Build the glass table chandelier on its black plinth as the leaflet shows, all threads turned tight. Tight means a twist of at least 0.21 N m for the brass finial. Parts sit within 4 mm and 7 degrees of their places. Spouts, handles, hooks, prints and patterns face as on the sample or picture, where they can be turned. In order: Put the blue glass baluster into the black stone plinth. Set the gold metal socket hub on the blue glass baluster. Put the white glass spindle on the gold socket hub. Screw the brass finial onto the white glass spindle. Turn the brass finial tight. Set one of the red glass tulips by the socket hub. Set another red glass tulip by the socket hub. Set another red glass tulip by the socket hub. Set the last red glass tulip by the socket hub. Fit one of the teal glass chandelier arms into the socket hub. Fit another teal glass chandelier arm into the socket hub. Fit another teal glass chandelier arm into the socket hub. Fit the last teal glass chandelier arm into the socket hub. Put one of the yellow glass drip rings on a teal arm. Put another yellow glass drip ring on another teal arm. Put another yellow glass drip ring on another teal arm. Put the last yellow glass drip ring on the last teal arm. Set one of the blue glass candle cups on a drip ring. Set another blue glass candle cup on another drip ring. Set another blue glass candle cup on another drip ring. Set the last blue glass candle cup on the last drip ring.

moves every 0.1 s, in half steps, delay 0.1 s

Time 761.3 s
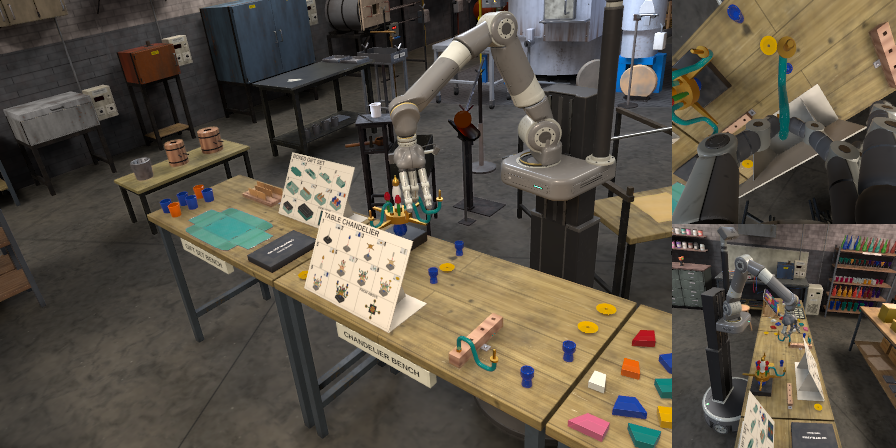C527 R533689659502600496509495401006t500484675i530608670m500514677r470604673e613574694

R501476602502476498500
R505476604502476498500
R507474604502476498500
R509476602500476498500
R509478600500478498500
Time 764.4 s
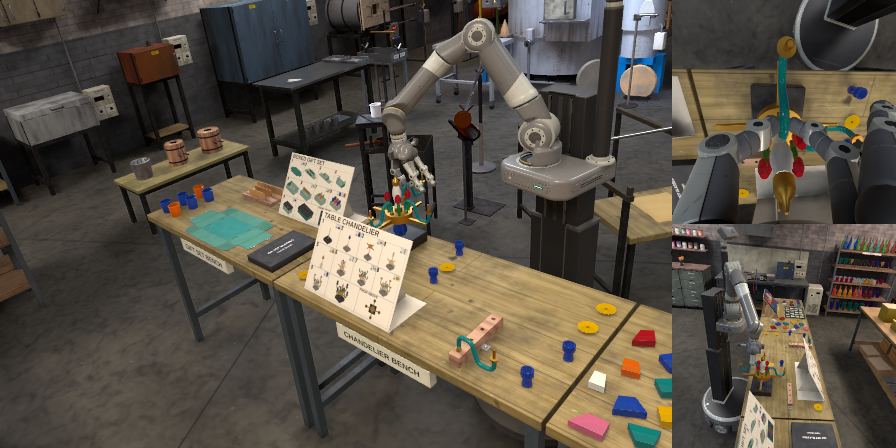C527 R536714737508600497567492426006t500484675i530608670m500514677r470604673e605581721

R502508500
R500510500
R498510498
R498510498
R498508498
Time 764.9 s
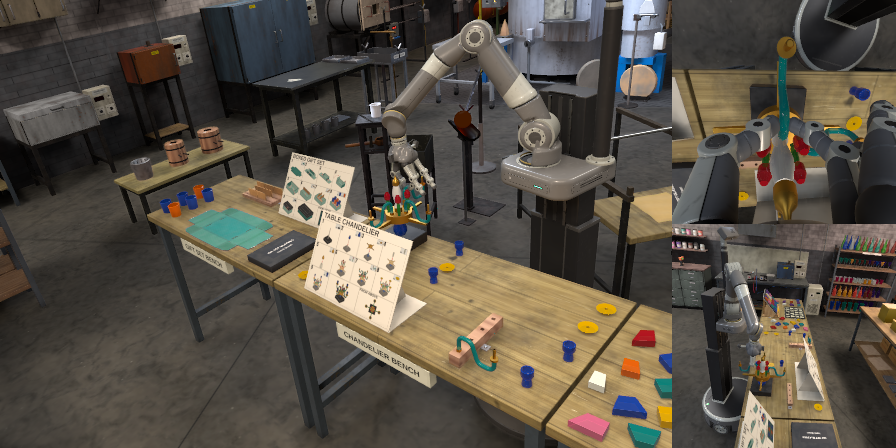C527 R536716737508600497567492426006t500484675i530608670m500514677r470604673e604582722

R500508498
R500510500
R500510500
R500508500
R500508500
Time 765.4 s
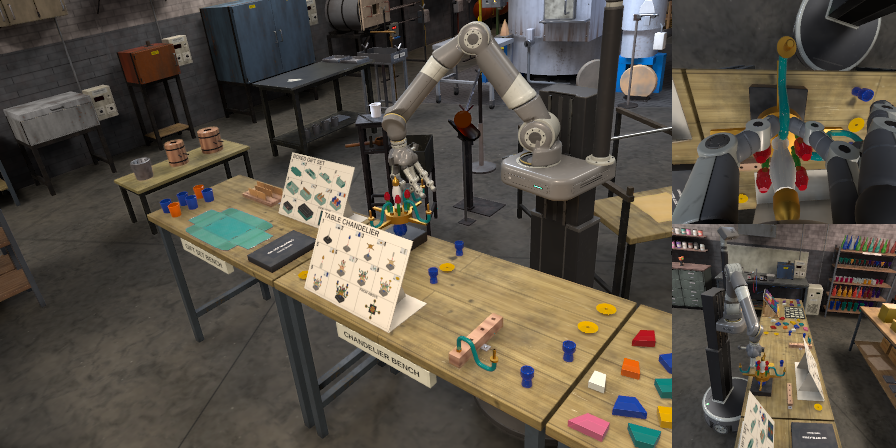C527 R536719736508600497567492426006t500484675i530608670m500514677r470604673e602583722

R500508500
R500506498
R500504498
R500504500
R500504500
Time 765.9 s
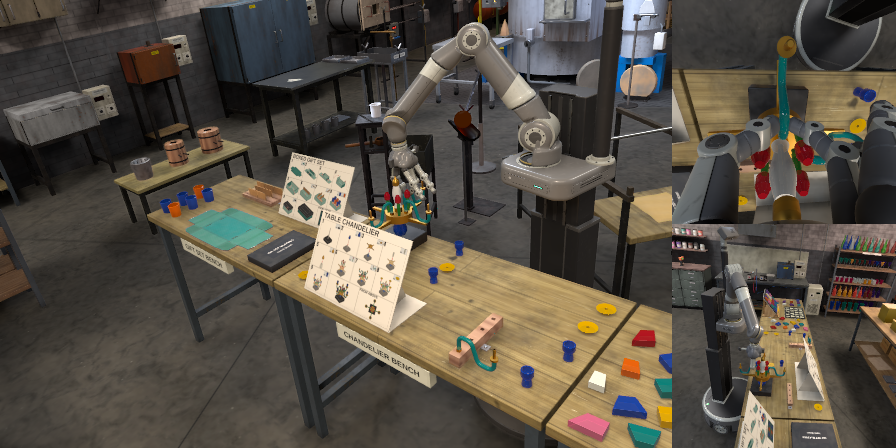C527 R536721736508600497567492426006t500484675i530608670m500514677r470605673e601584723

R500502500
hold
R500500500
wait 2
Rt500512495m500480491r500502499
R502498500t500500499m500499500r500501500
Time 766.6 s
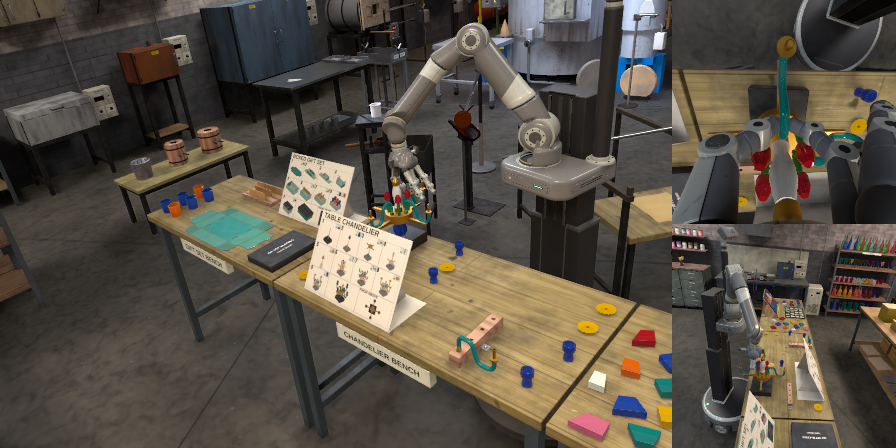C527 R536722736508600497567492426006t500484675i530608670m500514677r470605672e600585723

R500496500t500498500m500501500
R500496500t500498500m500502500
Rt500497500m500503500
R500496500t500493500i500505497m500507500r500506496
R500486500t500493500i500508494m500507500r500512491
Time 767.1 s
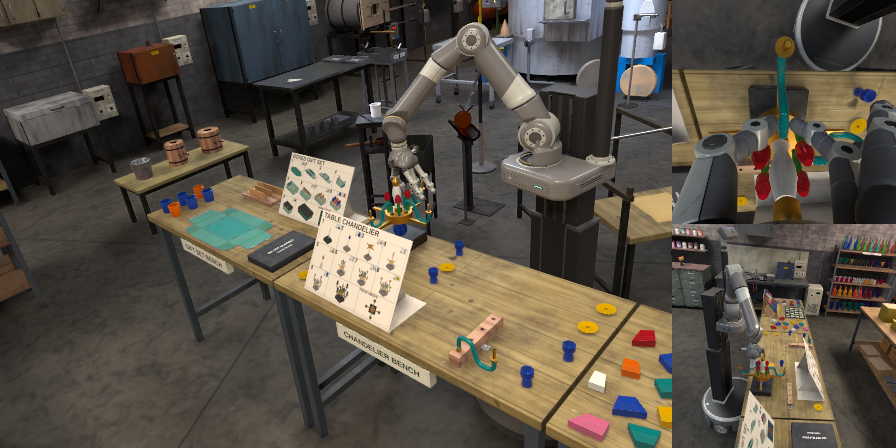C527 R536721736508600497567492426015t500480675i530609670m500518678r470605672e601584723

R500474500t500495500i500511492r500510493
R500462500r500514489
R502452496i500509493
R505436484500504500500i500507494r500508493
R512426467500508500500t500499501m500501500
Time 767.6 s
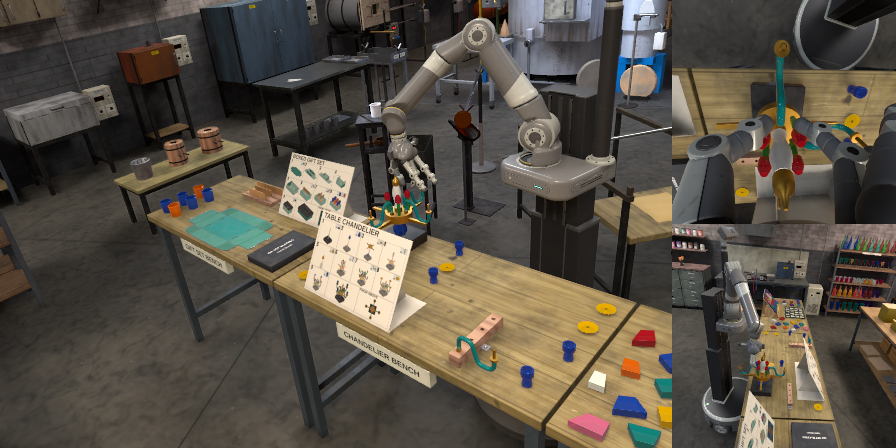C527 R536709735508600497566492425025t500475675i530622660m500524678r470617664e608579719

R521434439500514500500i500503497r500505496
R526452415502520500500
R529474402502522500500t500499500r500504496
R533492398500524500500i500503497r500505496
R533504400500524500500r500505496
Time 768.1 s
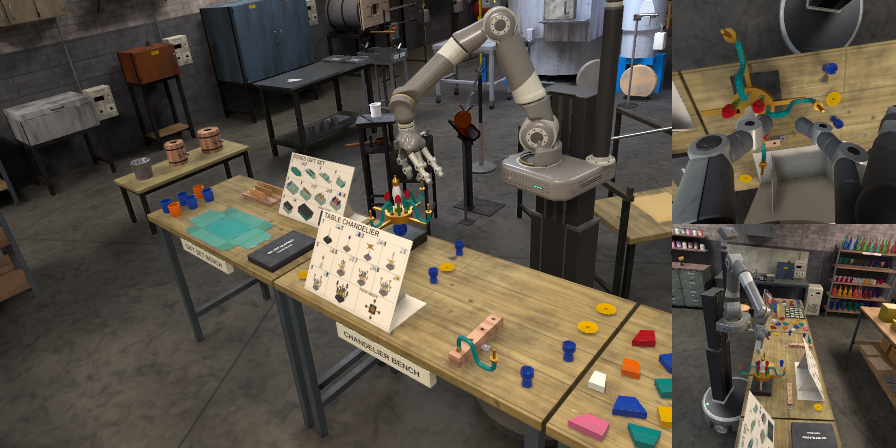C527 R543697715506600497553494415027t500474676i530621660m500524678r470620661e619573709

R533510398500524500500i500505496
R533516398500522500500
R533522398500522500500i500503497
R531524398500524500500r500502498
R527524399500524502500
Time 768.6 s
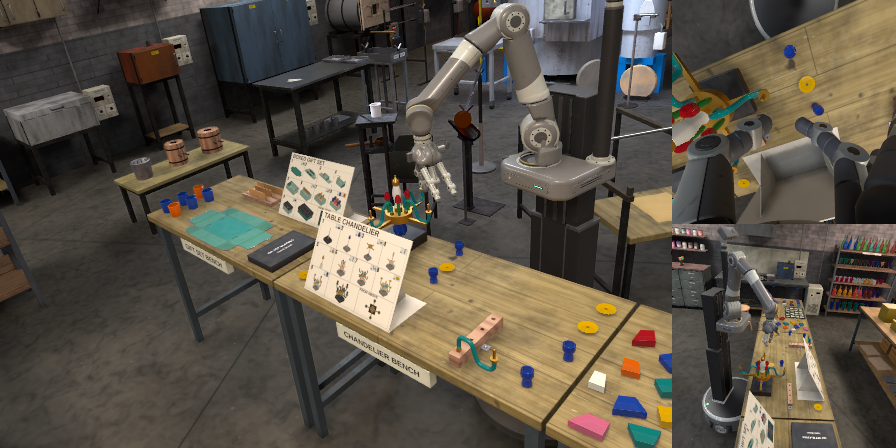C527 R553702683505600497530496405028t500473676i530625656m500524678r470623659e625570699

R525524399498524502500
R525524397498524500500
R521526397498524500500
R517526397498524502500
R515524397500524502500
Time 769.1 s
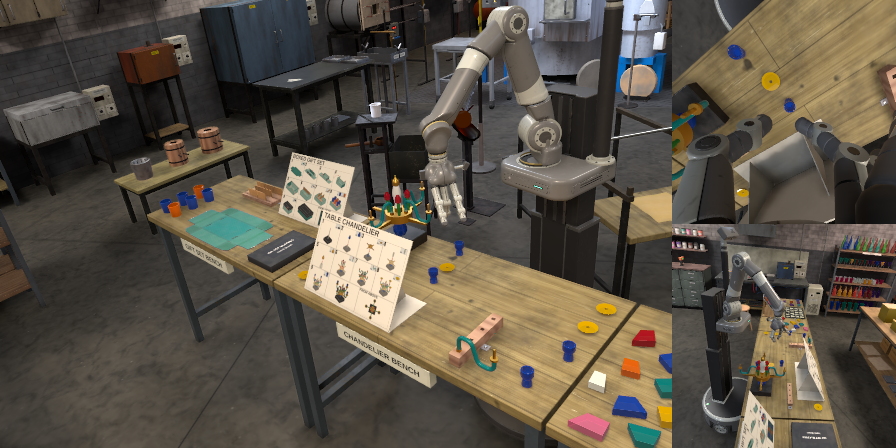C527 R559709657503600496509496400028t500473676i530625656m500524678r470623659e621571694

R511524395500524502500
R507524396498524502500
R505526396498524500500
R503526396498524500500
R501524394498524502500
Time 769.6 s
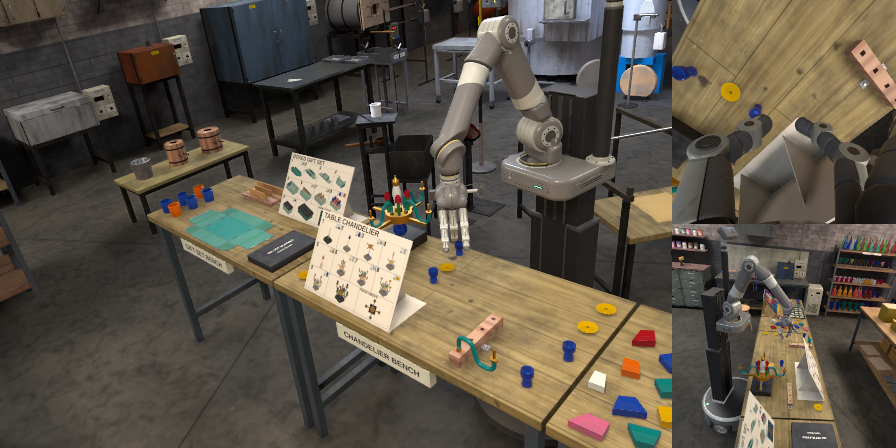C527 R561717625501600497483497402028t500473676i530625656m500524678r470623659e609578679

R497524394498522502500
R493524394498522502500
R489524396498524502500
R489524396496524502500
R487524399496522502500
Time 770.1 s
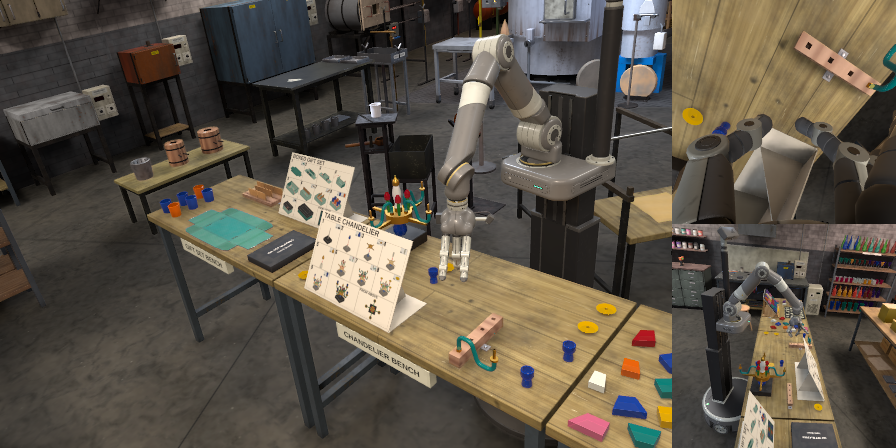C527 R560723598500600496463497407028t500473676i530625656m500524678r470623659e602587664

R483524401498522502500
R483524403498522502500
R485524403498522502500
R485524407498522502500
R484524409496520504500
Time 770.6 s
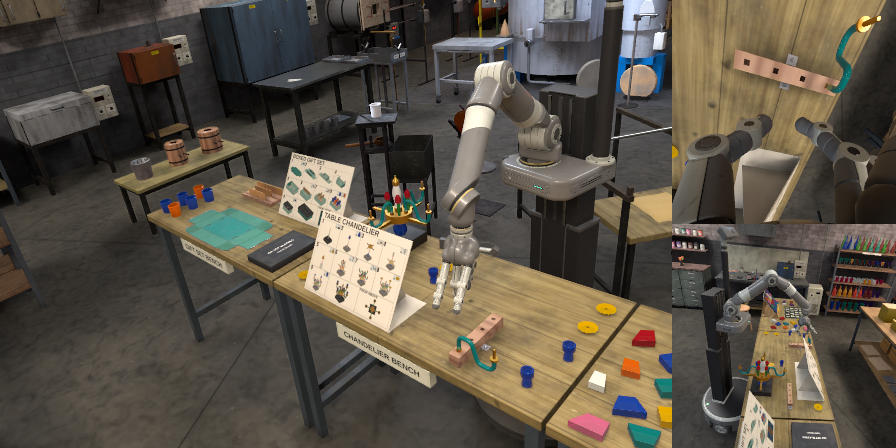C527 R555731568498600497442496419028t500473676i530625656m500524678r470623659e598605640

R486524411496518504500
R486524417498518502500
R488528424498518500500i500499501
R489530436496514502500
R492528462496508502500
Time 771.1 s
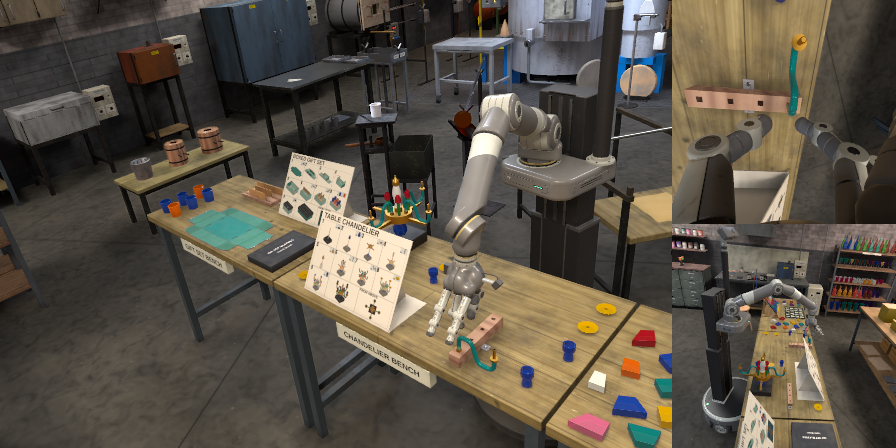C527 R552738547496600496430495429028t500473676i530625657m500524678r470623659e598621627

R497522486
R498512498
hold
R500500502
hold
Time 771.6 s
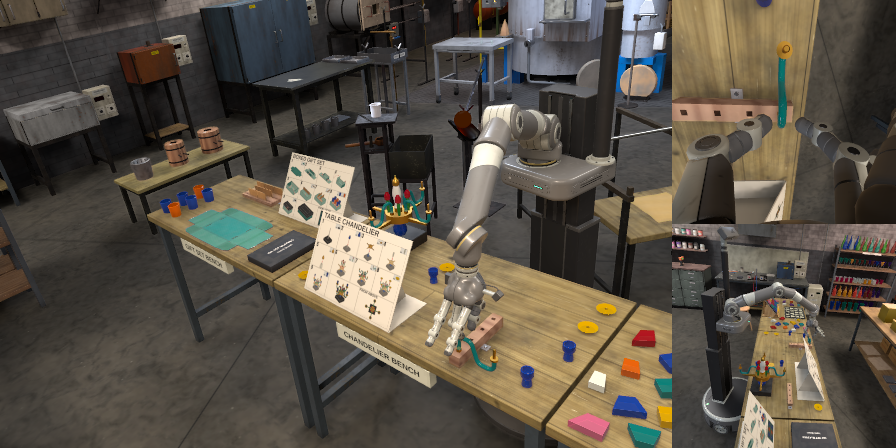C527 R552742544495600495428493431028t500473676i530624657m500524678r470623659e598627624

R498500502
R498508502
R498520504t500503500m500497500r500502498
R498528502t500505499i500499501m500492498r500501499
R498530502t500503500i500501500m500498500r500502498
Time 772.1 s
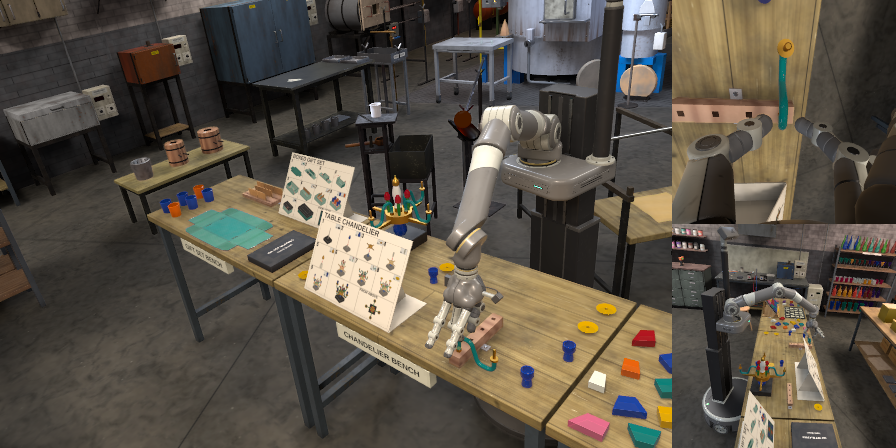C527 R551745544495600495428493431023t500475676i530624657m500522678r470622659e597629623

R500524502t500506498i500498502m500491497r500501499
R500516500t500500501i500500499m500502501r500504497
R500508500t500499500
Ri500502498r500503497
Rt500499500i500503497r500501499
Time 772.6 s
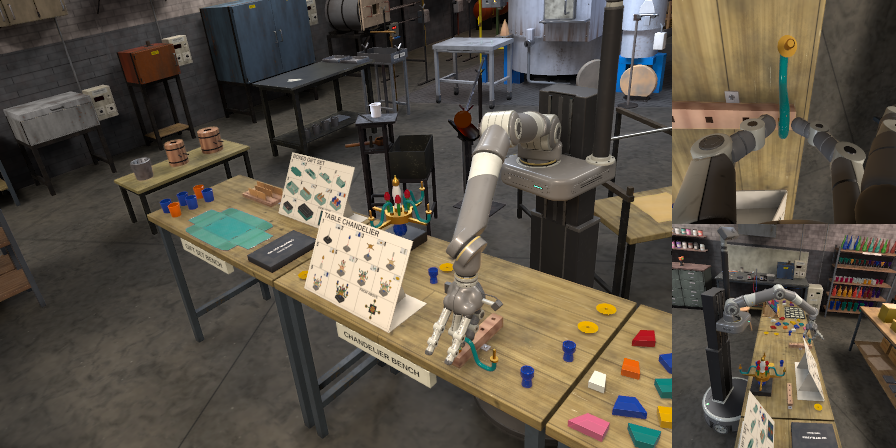C527 R551750544495600495428493431021t500477676i530620661m500521678r470625657e597631623

Rt500504500i500504496m500496500
Rm500495500
Rt500504500m500495500
Rt500504500m500495500
Rt500504500m500495500
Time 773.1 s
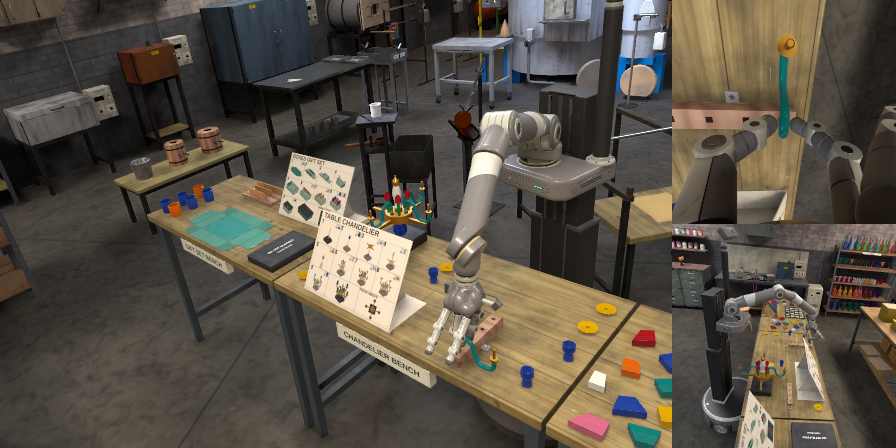C527 R551749544495600495428493431012t500481676i530619662m500516678r470625657e597631623

Rt500504500m500495500
Rt500504499i500505496m500492497r500499501
Rt500513494i500502499m500478489r500494505
Rt500521489i500498502m500466480r500493506
Rt500524488i500492506m500464479r500492506
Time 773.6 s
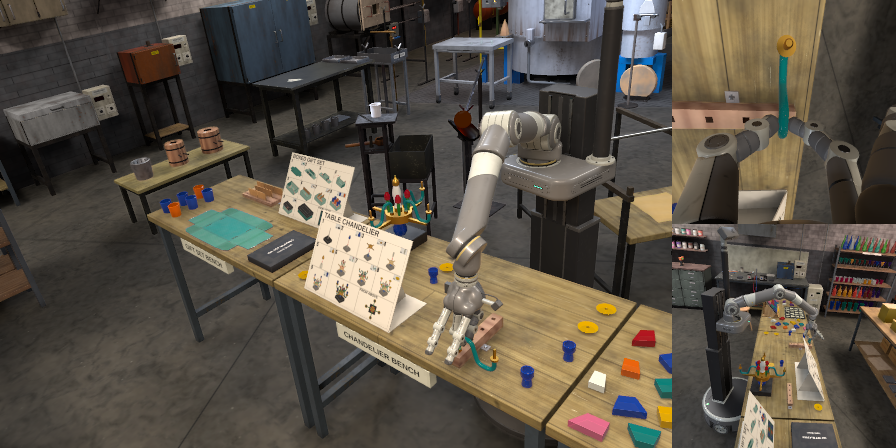C527 R551749544495600495428493431007t500483676i530621660m500513678r470622659e597631623

R500500500t500524488m500464479r500492506
Rt500523489i500492506r500492506
Ri500492505r500492505
Ri500492505r500492505
Ri500493505r500492505
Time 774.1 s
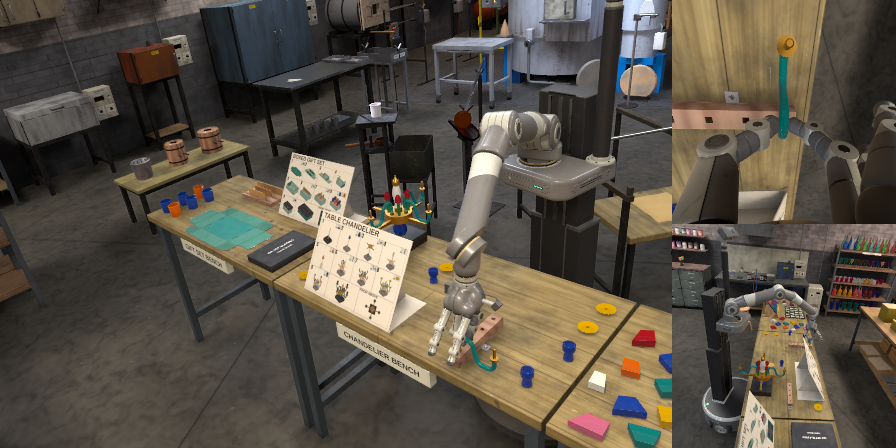C527 R551750544495600495428493431006t500484675i530608670m500513677r470608669e597632623

R500498500i500492504r500492505
R502488500i500495503r500492505
R502478500i500499500r500493504
R502468500i500498501
R502460500
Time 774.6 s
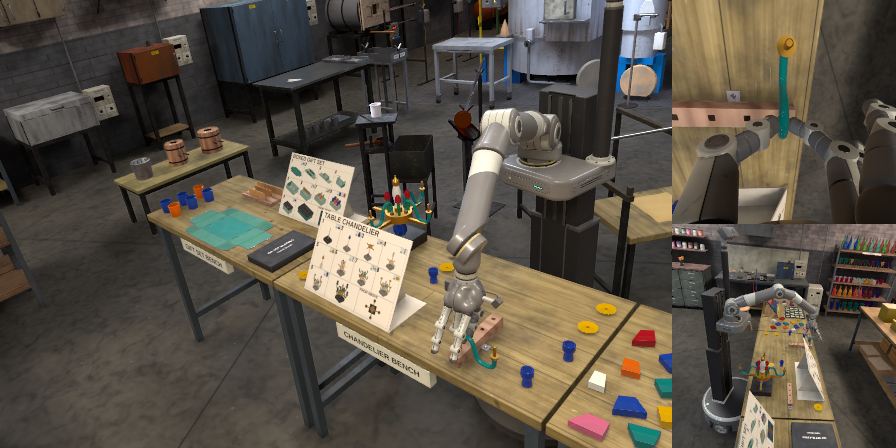C527 R551747544495600495428493431006t500484675i530602673m500513677r470599675e597630623

R500454500
R500448502502502500500
R498432506502504500500i500498501r500499500e503466518
R499416514500506500500e505450528
R499406528500512498500
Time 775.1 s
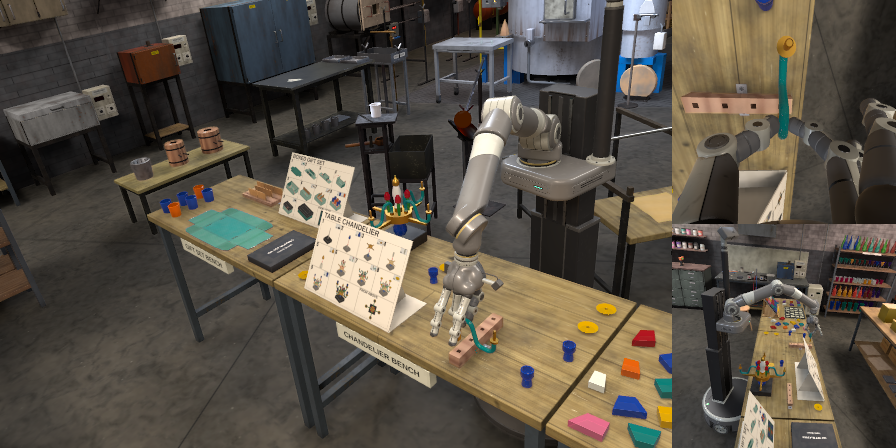C527 R551728545495600495426493433006t500484675i530598675m500513677r470596676e599619628

R500404542500516498500i500499500r500498500
R499408554500522498500
R497416564502528496500i500499500
R498426576502534496500i500497501
R496434584502536496500
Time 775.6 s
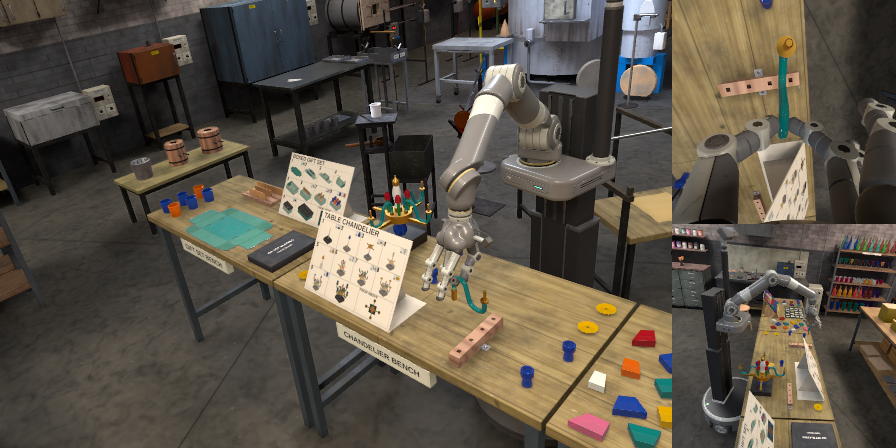C527 R551704561495600496412494452006t500484675i530596676m500513677r470594676e605599641

R498442590502538496500
R497450596502542498500
R497460600502542498500
R497464602502544496500
R497470602500546496500
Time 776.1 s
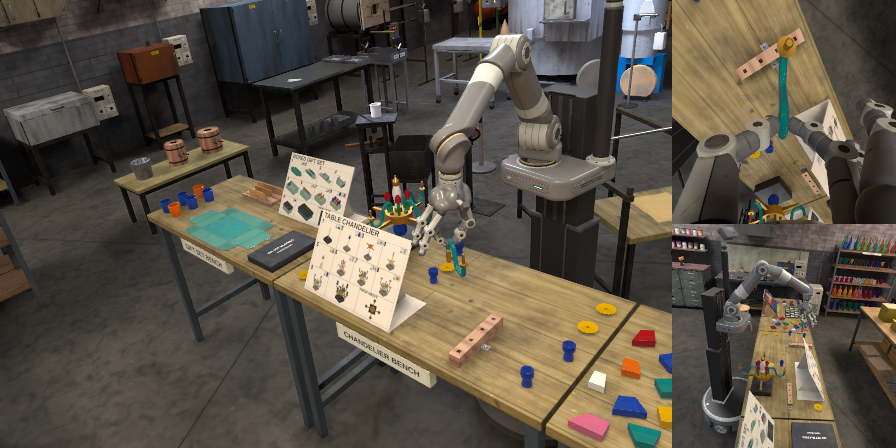C527 R550691588496600497401496489006t500484675i530595676m500513677r470594676e614583658

R495474604502546498500
R493474606502544498500
R491476605502544496500
R489476605502546496500
R487476605502546498500
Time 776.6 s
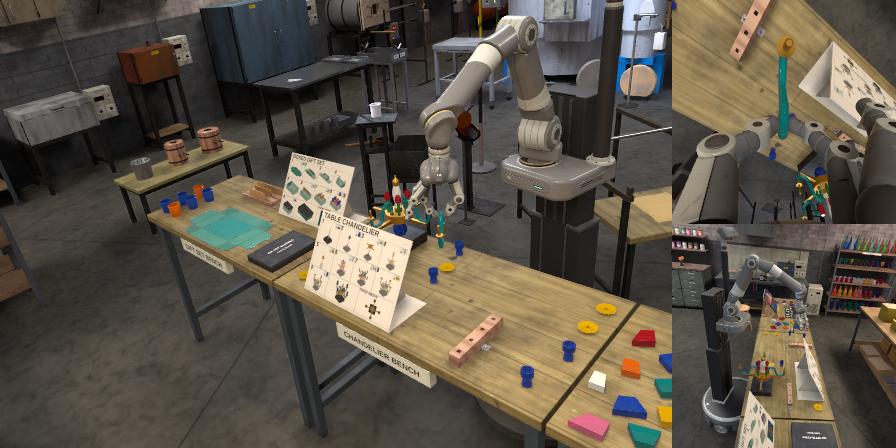C527 R548684617498600499406498533006t500484675i530595676m500513677r470594676e622575673

R485476603502546498500
R483476603504546498500
R479476603504546498500
R477476603502546500500
R475476601502544500500
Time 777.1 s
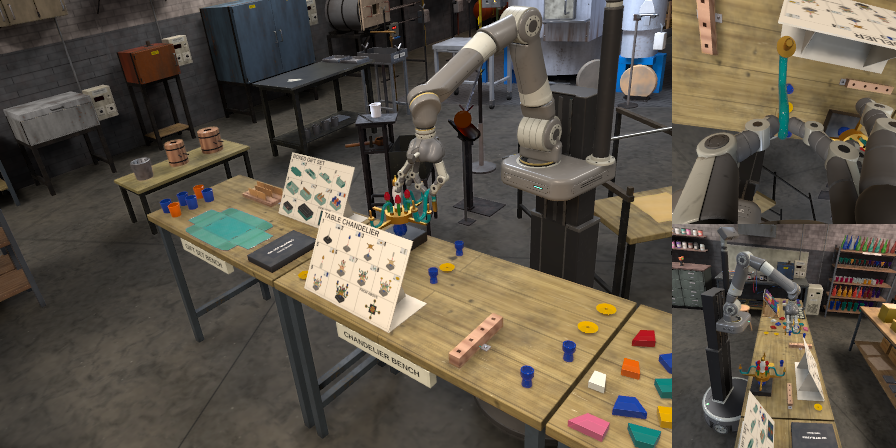C527 R544678643499600501426499568006t500484675i530595676m500513677r470594676e627571681

R473476601502544500500
R469476600504546500500
R467476598504546500500
R467476598502544500500
R463476598502544500500
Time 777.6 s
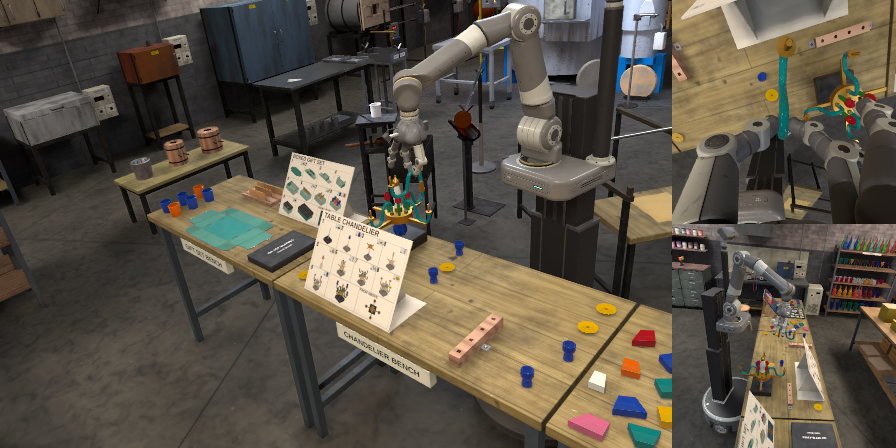C527 R535670674499600502467497594006t500484675i530595676m500513677r470594676e628570688

R461476596502544500500
R459476594502544500500
R457478594504544500500
R457478594504542502500
R456482592504542502500
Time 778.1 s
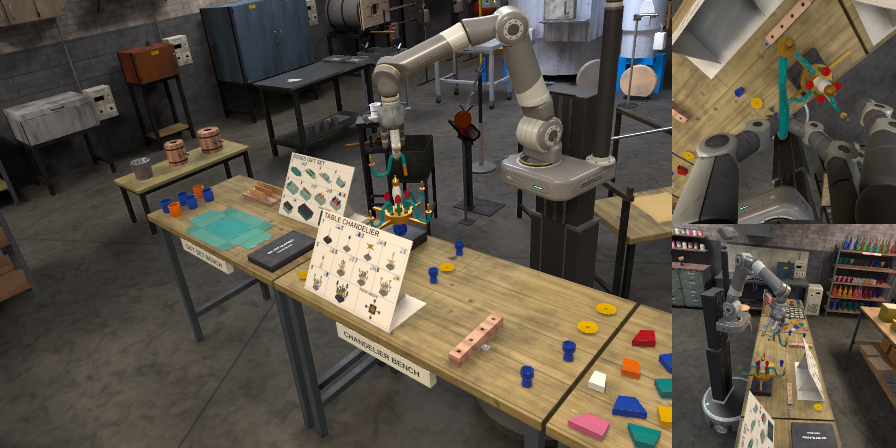C527 R524664698501600504505496600006t500484675i530595676m500513677r470594676e621572688

R456488590502544502500
R458498590502544502500
R462508590504544502500
R466522584504542504500
R474538575504540504500
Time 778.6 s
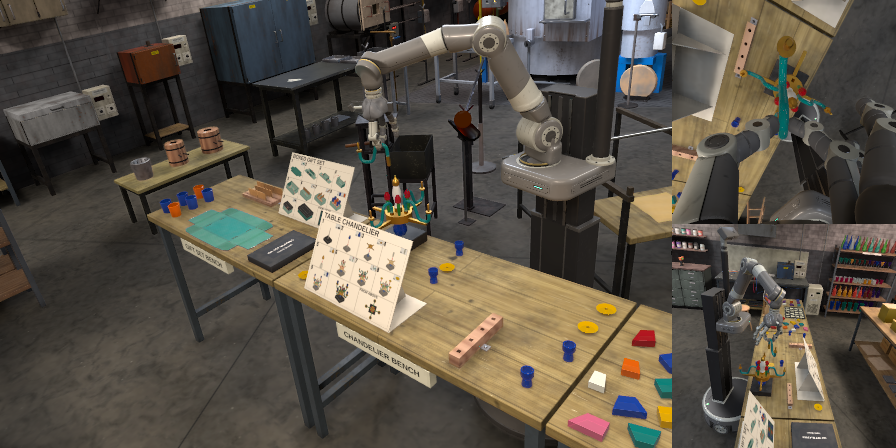C527 R512665726502600506550494587006t500484675i530595676m500513677r470594676e603580690

R483554563502536504500
R488566549502530504500
R498572534502522502500
R505578520502516502500
R508578510502512502500
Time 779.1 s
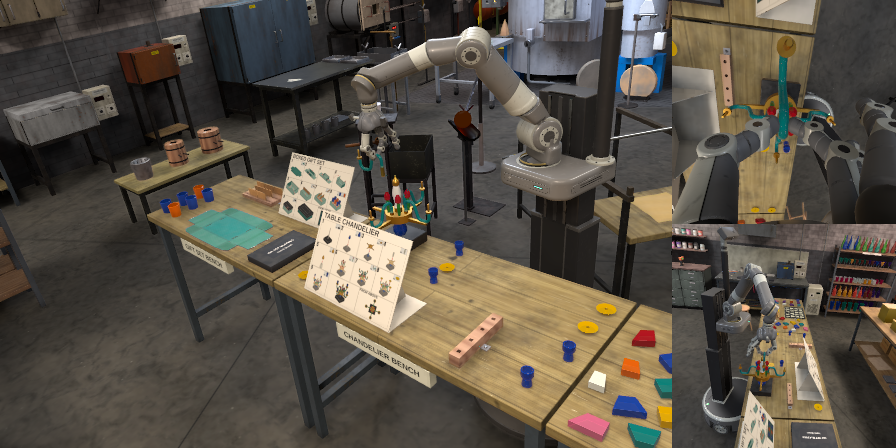C527 R510683739503600507571493570006t500484675i530595676m500513677r470594676e592586691

R512576503502508502500
R514574497502506502500
R516572493
R518568491
R516562491
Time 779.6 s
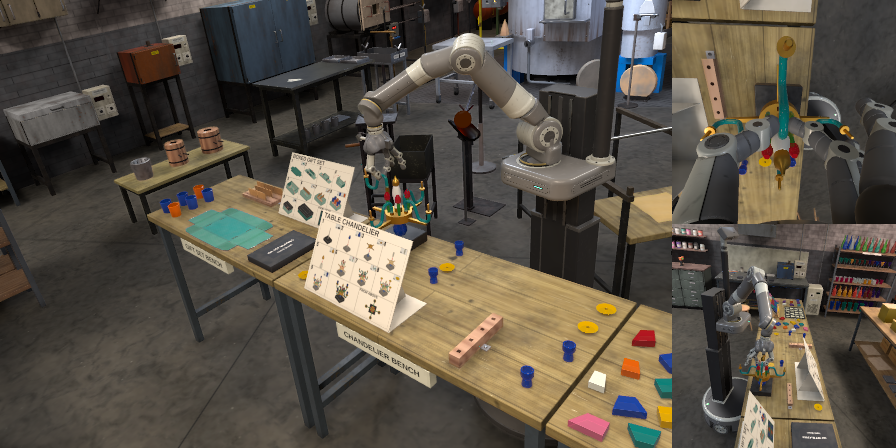C527 R513704738502600508574493567006t500484675i530595676m500513677r470594676e588590689

R510546494
R504528496500502500500
R502512500
R502502500
hold
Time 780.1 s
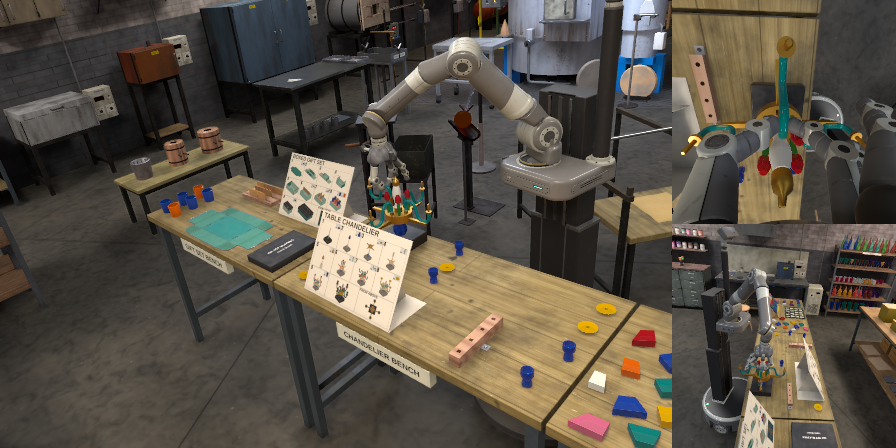C527 R515712737503600507575493566006t500484675i530595676m500513677r470594676e586592689

hold
hold
R498502500500498502500
R496504500
R496506500500498502500
R496508500
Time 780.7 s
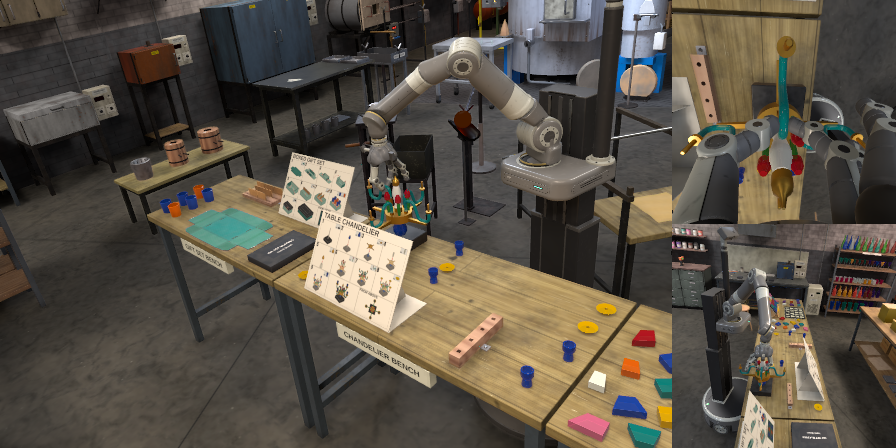C527 R514712737502600507574494567006t500484675i530595676m500513677r470594676e586592689

R498508500502500502500
R500508500
R502510498
R500512498
R500510500
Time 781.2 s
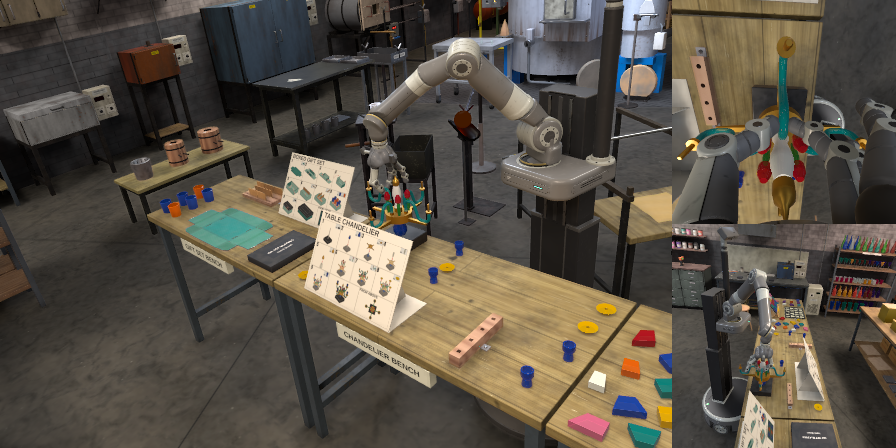C527 R514715737501600508574494567006t500484675i530595676m500513677r470594676e585593689

R502508498
R502510498
R502510498
R500510500
R500510500
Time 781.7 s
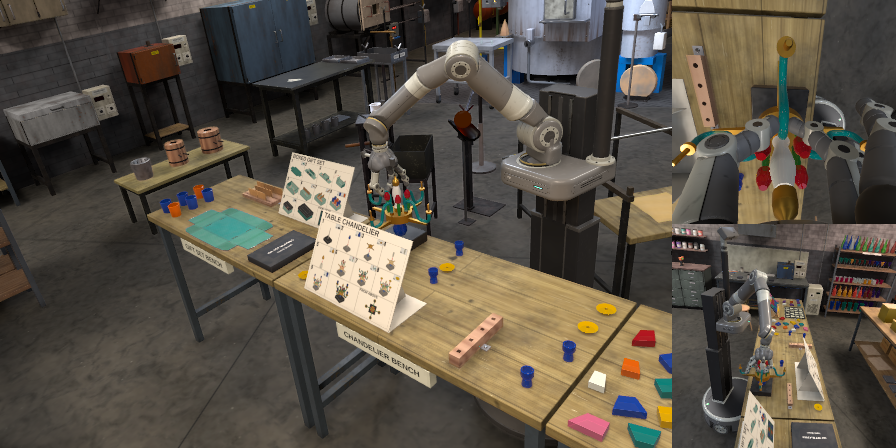C527 R514718737501600508574494567006t500484675i530595676m500513677r470594676e584594688

R500508500
R500508500
R500506500
R500504500
R500504502
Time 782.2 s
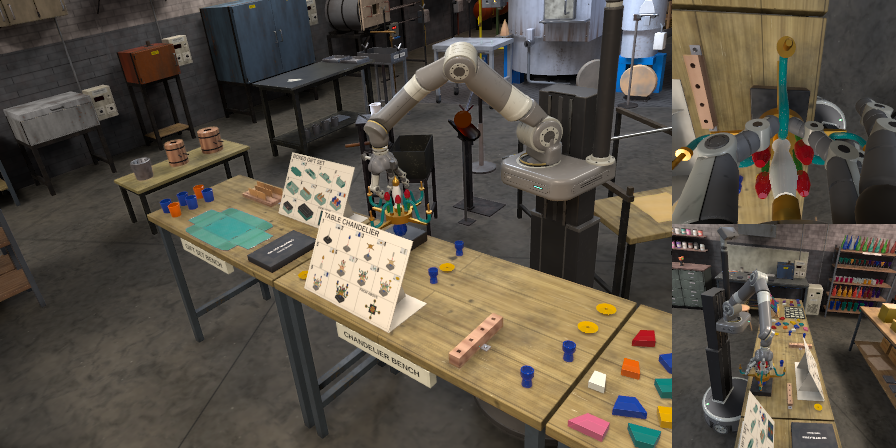C527 R514721737501600508574494567006t500484675i530595676m500513677r470594676e582595688

R500504500
R500502500
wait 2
Rt500512495m500481491
R500498500t500500501m500499500
Rt500498500m500501500
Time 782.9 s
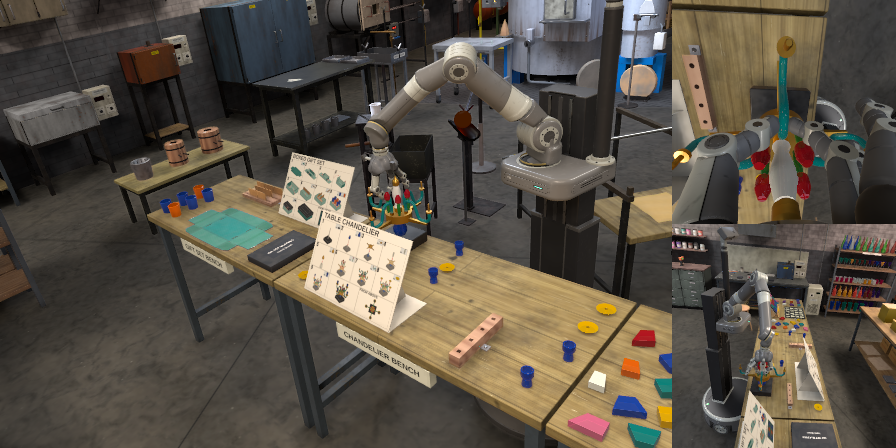C527 R514721737501600508574494567007t500483675i530595676m500514678r470594676e582595689

R500498500t500497500m500502500
R500498500t500497499m500503499
R500496500t500493500i500509496m500508500r500509496
R500488500t500493500i500519490r500519490
R500482500t500496500i500523486r500518490
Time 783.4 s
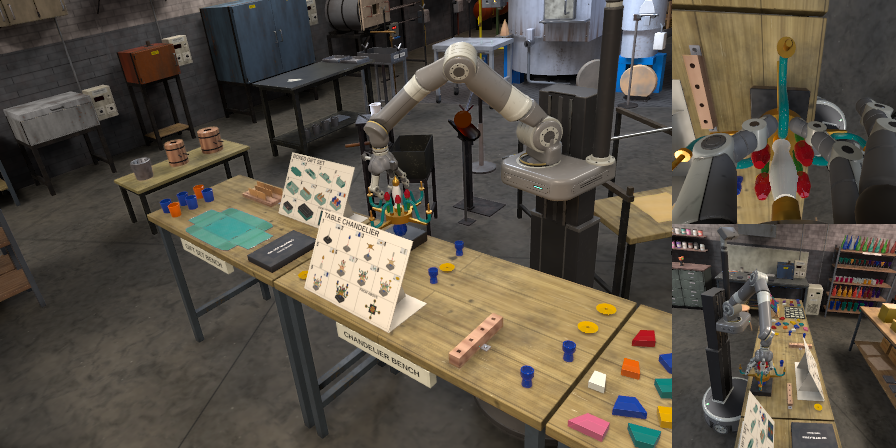C527 R514720737500600508574494567019t500478675i530599674m500520678r470599674e583594688

R500472500t500498500i500519487r500516489e512486507
R500464500r500513490
R502458502i500507494
R502458500
R500464500i500503497r500504497
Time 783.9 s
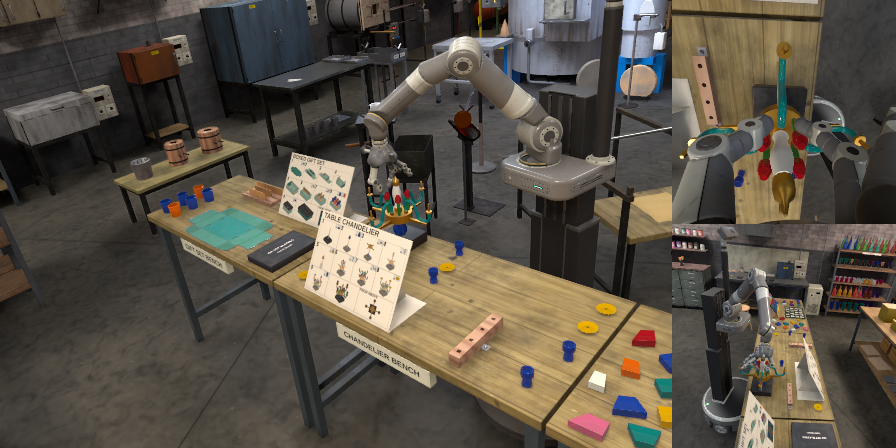C527 R514712737500600508574494567025t500475675i530622660m500523678r470620660e587591689

R500476498
Ri500504496
R498498500
Ri500504496
hold
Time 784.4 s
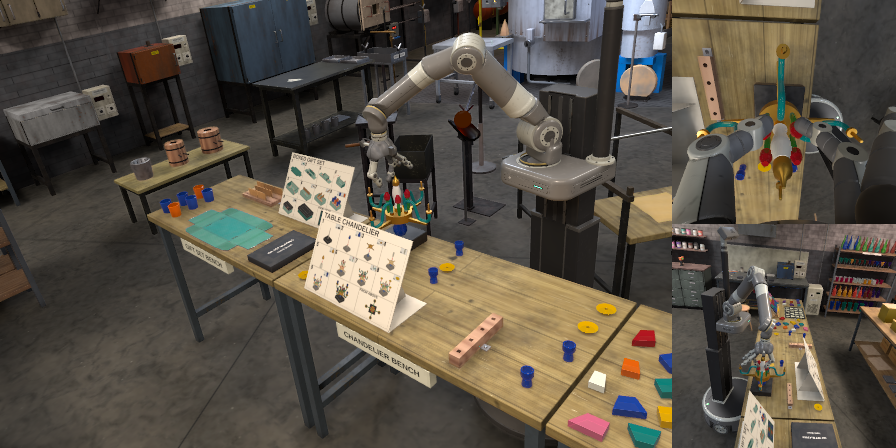C527 R514707737500600508574494567025t500475675i530622660m500524678r470625657e589589689

Rt500499501
Rt500490504m500510503
Rt500470508m500531506
Rt500447504m500550503
Rt500443497m500551498
Rt500460494m500539494
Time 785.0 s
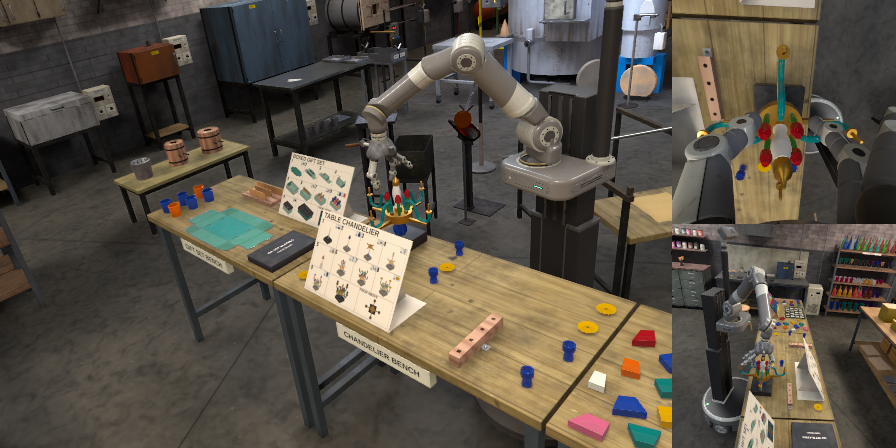C527 R514707737500600508574494567097t500440684i530622660m500561684r470625657e589589689

Rt500478494
Rt500488496
Rt500493497
R500496500t500501498i500503497m500497499
R500486500t500512499m500489499
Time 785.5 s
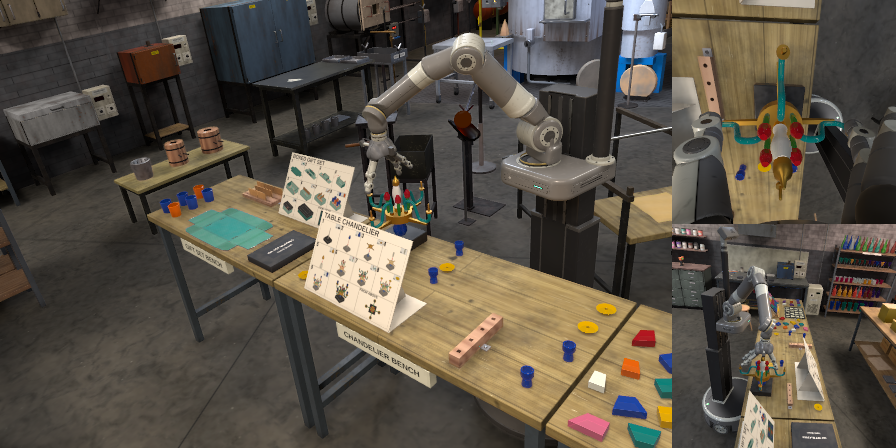C527 R514707737500600508574494567152t500408676i530622660m500590678r470625657e589589689

R500472498m500489499
R502452498t500510499m500489499
R502432496500502500500t500508500m500488500
R503416484498506500500t500507500m500487500
R505410470498510500500t500507500m500487500
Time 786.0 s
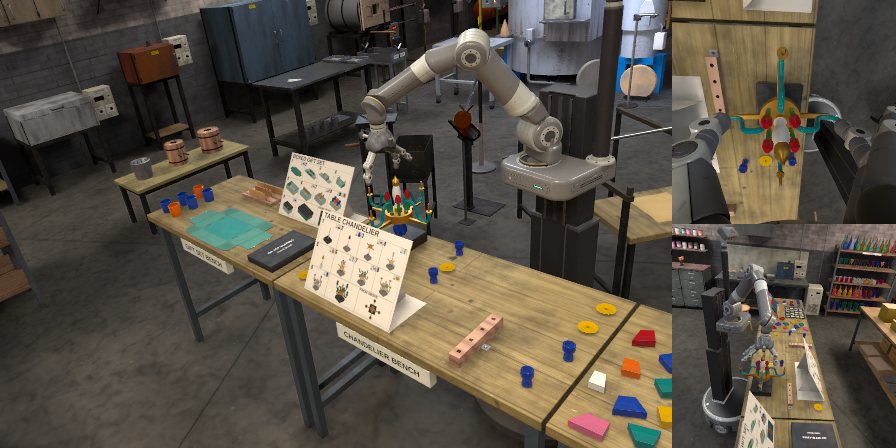C527 R514694736500600508575495566125t500423676i530621661m500571678r470625657e596584688

R505432446498520500500t500507499m500487500
R506466420498528500500t500507499m500487500
R508510410498530500500t500508500m500487501
R510546409498532500500t500509500m500487498
R512564417498530502500t500510500m500488493
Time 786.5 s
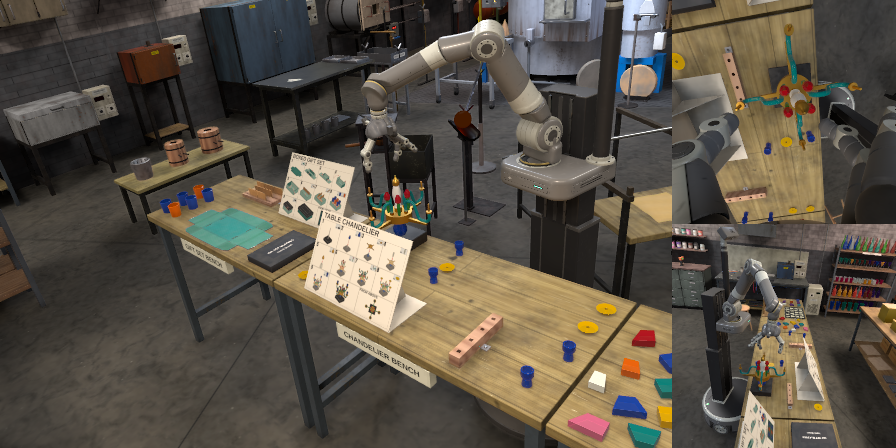C527 R516683719500600506587497550098t500432676i530621661m500554678r470625657e603580683

R514570423498528502500t500510500m500495497
R522572425498530502500t500510500m500497495
R529574429498530502500t500510500
R535574434496528500500t500510499
R541574438496530500500t500511493
